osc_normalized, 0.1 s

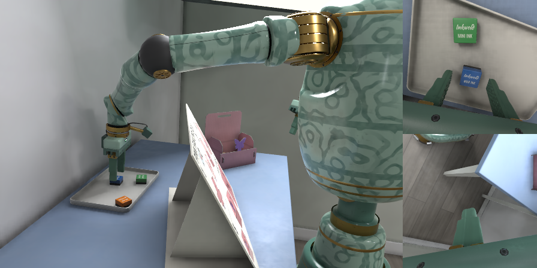R 477 -218 80, -2 42 -91, -3 91 42, 0. L 442 542 40, 2 3 -100, -80 60 0, 58. Base. Camera -517 836 467, 82 -50 -29, -51 -86 5

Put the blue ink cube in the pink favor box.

[0.000, 0.000, 0.000, 0.000, 0.000, 0.000, 1.00, 0.001, -0.001, -0.022, 0.000, 0.000, 0.000, -0.05, 0.000, 0.000, 0.000]
